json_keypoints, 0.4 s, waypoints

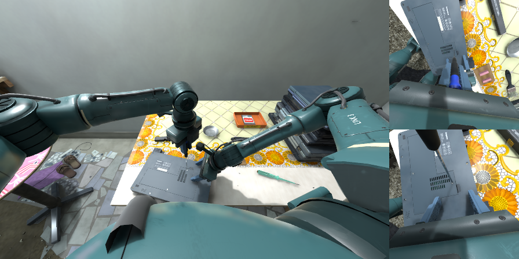R 365 -130 39, 34 46 -82, 82 -57 2, 66. L 387 -99 191, 1 0 -100, 47 -88 0, 17. Base. Head -20 45. Camera 105 -28 573, 67 -24 -71, -34 -94 0
{"right": {"points": [324.1, -185.7, 137.9, 329.6, -105.8, 38.8, 399.7, -154.9, 40.1]}, "left": {"points": [385.8, -99.2, 310.5, 395.5, -114.7, 190.5, 378.2, -82.5, 190.5]}, "base": [0.0, 0.0, 0.000], "head": [-0.351, 0.784]}

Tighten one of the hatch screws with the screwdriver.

{"right": {"points": [322.4, -185.3, 134.6, 329.8, -105.5, 35.6, 399.5, -155.3, 37.7]}, "left": {"points": [386.6, -94.6, 306.5, 382.3, -103.4, 186.5, 392.0, -86.0, 186.5]}, "base": [-0.2, -0.4, 0.000]}
